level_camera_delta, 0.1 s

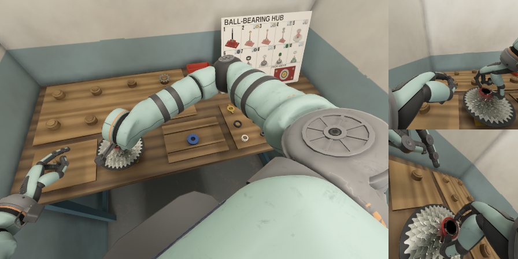R -222 492 254, -5 100 -3, -71 -1 71, 23, tips 13 15 91, 14 63 91, 5 37 54. L -296 442 152, 46 71 53, 61 18 -77, 0, tips 27 -66 80, 24 -92 102, 4 -34 54. Base. Camera 578, 4 84 54, 100 -5 0

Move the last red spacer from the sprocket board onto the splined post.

R499502500500500500485t500506499i501493498m500500500 Lt500500500i500501500m500500500 B500500500
